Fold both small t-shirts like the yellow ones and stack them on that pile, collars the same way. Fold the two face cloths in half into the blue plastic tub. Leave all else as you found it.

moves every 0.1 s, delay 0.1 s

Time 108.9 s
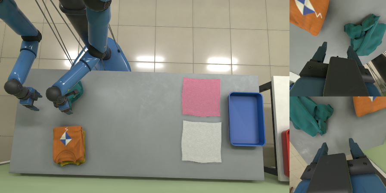C580 R345821296508598480495480402071e343787384 L387827291500599485461514591068e435783363

R497499501 L496507500502485502500
R497499501 L496507500502484502500
R496500501501500500500 L496508500502483502497
R496500501 L497508501502484502500
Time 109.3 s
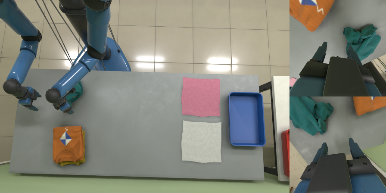C580 R343821296508598480495480402071e343787385 L385831291499599488440510579068e434783362

R497500501 L497507501502484502500
R497500502 L496508500502483501500
R497499501 L496508500502484501500
R496499501 L496507501502484502500
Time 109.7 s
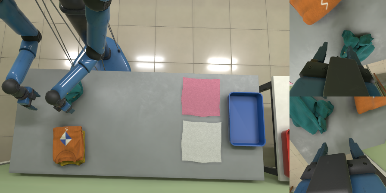C580 R342821297508598481495481402071e343787385 L384835292500600491421506561065e432782360

R496500501501500500500 L497507501502484502500
R497500501 L497507500502485501500
R497500501 L497507500502485501500
R497500501 L496506500502486501500
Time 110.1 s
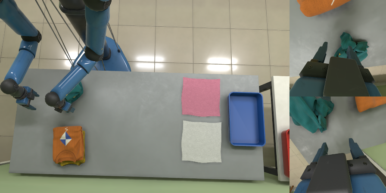C580 R340821297508598482495482402071e343787384 L382838292500600494409502541065e431781358

R498500501 L497506501502486500497
R498499501 L497506501502487500500
R497499501 L497506501501488501500
R497500501 L498505500501489501500
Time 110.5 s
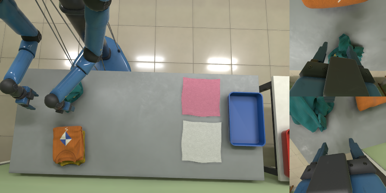C580 R339821298508598482495482402071e343787384 L380841292500600497402501520065e430780357

R498500501 L498504500501490500500
R499500501501499501500 L498504500501491500500
R498500501 L498504500501491500500
R498500500500500500500 L499503500501492500500
